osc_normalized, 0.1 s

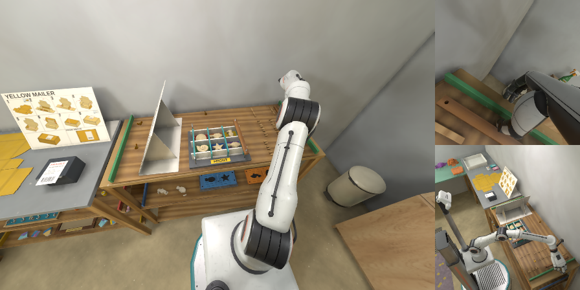R 693 -478 39, 1 0 -100, 0 -100 0, 58, tips 21 27 177, 34 106 178, 9 107 178, -14 57 94, -30 56 85. Base. Camera 18 142 652, 63 -10 -77, -16 -99 0

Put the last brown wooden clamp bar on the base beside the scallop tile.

[0.000, 0.039, 0.001, 0.000, 0.000, 0.000, 0.15, 0.000, 0.000, 0.000, 0.000, 0.000, 0.000, 0.000, 0.000, 0.000, 0.000, 0.000, 0.000, 0.000, 0.000, 0.000, 0.000, 0.000, 0.000]
